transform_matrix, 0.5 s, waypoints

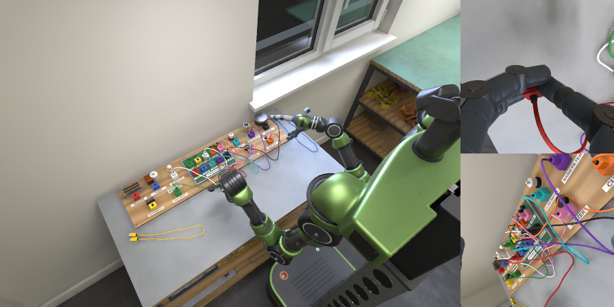R 563 -69 1026, 68 37 -63, -45 -47 -76, 126, tips 0 -75 146, 12 74 146, -12 74 146. L 443 299 944, 2 -6 -100, 97 -25 3, 0, tips 0 9 144, 12 2 142, -12 -16 148. Base. Camera -55 610 1995, 51 -33 -79, -56 -83 -2
right matrix: 0.576 -0.447 0.684 0.563 -0.803 -0.467 0.371 -0.069 0.154 -0.763 -0.628 1.026; gripper: 0.126; thumb: 0.000 -0.075 0.146; index: 0.012 0.074 0.146; middle: -0.012 0.074 0.146
left matrix: 0.255 0.967 0.018 0.443 0.966 -0.253 -0.056 0.299 -0.050 0.032 -0.998 0.944; gripper: 0.000; thumb: 0.000 0.009 0.144; index: 0.012 0.002 0.142; middle: -0.012 -0.016 0.148
base: 0.000 0.000 0.000

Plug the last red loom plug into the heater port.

right thumb: 0.000 -0.075 0.145
left matrix: 0.418 0.908 0.009 0.473 0.842 -0.384 -0.380 0.269 -0.342 0.166 -0.925 0.998; thumb: 0.000 -0.003 0.139; index: 0.012 0.005 0.141; middle: -0.012 0.008 0.137
base: 0.000 -0.001 0.000
